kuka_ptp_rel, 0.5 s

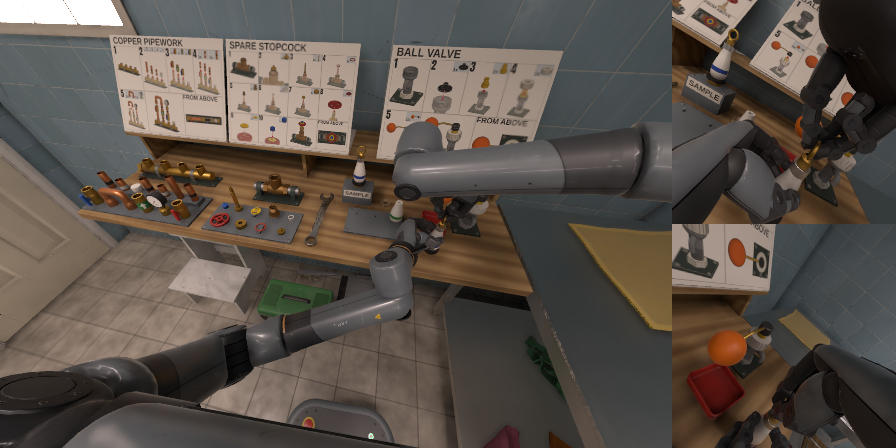R joints 102 58 -101 114 84 -105 152, 554 -200 133, 2 -8 -100, 16 -98 8, 0, tips 18 41 123, 24 51 124, 6 49 124, -14 43 56. L joints 25 8 -59 97 -30 -49 134, 543 -193 71, 36 -85 -38, -92 -39 0, 21, tips 17 -27 123, 25 -63 125, 6 -66 124, -14 -43 57. Torso joints 639. Camera 129 11 514, 68 9 -73, 13 -99 0

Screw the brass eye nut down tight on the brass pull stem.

R: PTP_REL {A1 -0.85, A2 16.82, A3 -3.32, A4 17.25, A5 -24.63, A6 21.45, A7 -34.02}
R: GRIP(25.5)
R: SET_thumb({thumb_x -1.0, thumb_y -17.0, thumb_z 1.1})
R: SET_index({index_x 1.4, index_y 17.6, index_z 1.5})
R: SET_middle({middle_x 0.0, middle_y 19.0, middle_z 1.2})
R: SET_ring({ring_x -0.1, ring_y -1.2, ring_z 5.2})
L: PTP_REL {A1 0.05, A2 -0.05, A3 0.01, A4 -0.13, A5 0.02, A6 0.04, A7 0.02}
L: GRIP(6.3)
